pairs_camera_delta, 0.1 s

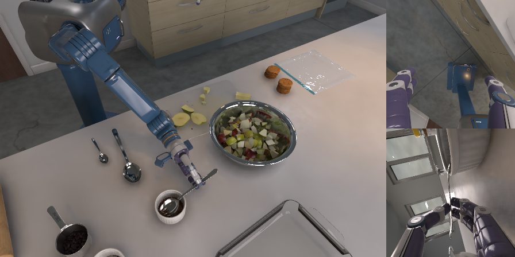R 16 159 761, 53 75 -39, 4 44 90, 0, tips 0 -7 144, 12 6 146, -12 6 146. L 41 -621 1184, -2 66 75, -23 73 -65, 126, tips 0 75 145, 12 -74 147, -12 -74 147. Camera 736, 1 -66 -75

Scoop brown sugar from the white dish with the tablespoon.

R: position x=+0 y=+0 z=+0 thumb thumb_x=+0 thumb_y=+29 thumb_z=-20 index index_x=+0 index_y=-25 index_z=-14 middle middle_x=+0 middle_y=-25 middle_z=-14 | L: rotation rx=+0.0 ry=+0.1 rz=-0.1
